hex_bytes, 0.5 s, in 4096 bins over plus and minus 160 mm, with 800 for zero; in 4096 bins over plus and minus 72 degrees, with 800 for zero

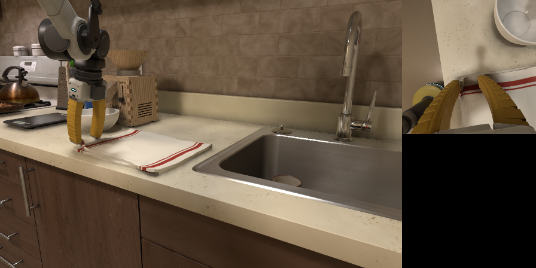R -320 214 765, -19 98 11, 50 0 86, 45. Camera 1152, 0 25 97, 100 0 0

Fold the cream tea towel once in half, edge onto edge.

7BD6396538037F88039A0
